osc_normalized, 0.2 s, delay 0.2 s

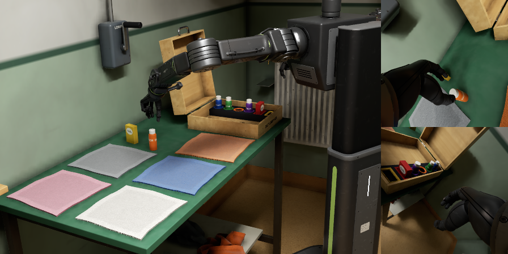R 511 -232 983, 0 0 -100, 71 70 0, 37, tips 13 14 105, 20 64 106, 5 65 106, -9 34 55, -18 33 50. L 433 525 952, 0 -1 -100, -100 -7 0, 43, tips 12 -11 105, 20 -67 105, 5 -67 105, -8 -33 55, -18 -32 50. Base. Camera -1177 1295 1532, 82 -47 -33, -51 -86 -4

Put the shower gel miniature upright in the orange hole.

[0.000, 0.000, 0.000, 0.000, 0.000, 0.000, 0.06, 0.000, 0.000, 0.000, 0.000, 0.000, 0.000, 0.000, 0.000, 0.000, 0.000, 0.000, 0.000, 0.000, 0.000, 0.000, 0.001, 0.002, 0.001, 0.000, 0.000, 0.000, -0.08, 0.000, 0.000, 0.000, 0.000, 0.000, 0.000, 0.000, 0.000, 0.000, 0.000, 0.000, 0.000, 0.000, 0.000, 0.000, 0.000, 0.000, 0.000]
